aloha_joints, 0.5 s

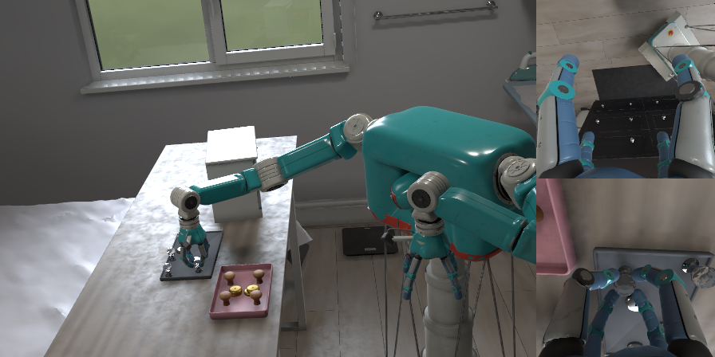R joints 47 49 -21 56 54 -97 83, 562 -509 45, -1 0 -100, 14 -99 0, 26, tips 0 -19 123, 19 0 123, 0 20 123, -20 0 123. L joints 67 68 -40 127 -79 108 -16, 375 253 249, 0 2 -100, 0 -100 -2, 126, tips 0 73 123, 73 0 123, 0 -73 123, -73 0 123. Torso joints 491. Base. Camera 1285 1073 1065, -49 -77 -41, -81 58 -11
[1.163, 1.179, -0.699, 2.210, -1.386, 1.877, -0.285, 1.00, 0.000, 0.073, 0.123, 0.073, 0.000, 0.123, 0.000, -0.073, 0.123, -0.073, 0.000, 0.123, 0.825, 0.852, -0.372, 0.984, 0.938, -1.695, 1.443, 0.20, 0.000, -0.019, 0.123, 0.019, 0.000, 0.123, 0.000, 0.020, 0.123, -0.020, 0.000, 0.123, 0.491, 0.000, 0.000, 0.000]

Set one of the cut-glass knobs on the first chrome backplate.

[1.163, 1.179, -0.699, 2.211, -1.386, 1.877, -0.285, 1.00, 0.000, 0.073, 0.123, 0.073, 0.000, 0.123, 0.000, -0.073, 0.123, -0.073, 0.000, 0.123, 0.826, 0.852, -0.372, 0.984, 0.939, -1.695, 1.444, 0.06, 0.000, -0.013, 0.120, 0.010, 0.000, 0.119, 0.000, 0.009, 0.118, -0.010, 0.000, 0.118, 0.491, 0.000, 0.000, 0.000]
